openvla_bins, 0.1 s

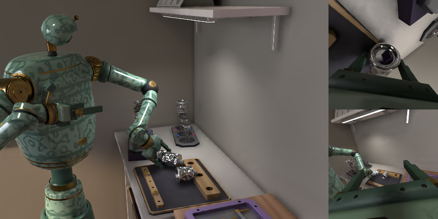R -247 -7 1136, 75 -14 65, 66 9 -75, 110. L 3 238 1705, 65 60 47, 38 -79 49, 83. Base. Camera 784, -3 -95 -30

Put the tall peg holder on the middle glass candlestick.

128 128 128 128 128 128 255 128 128 128 128 128 128 100 128 128 128
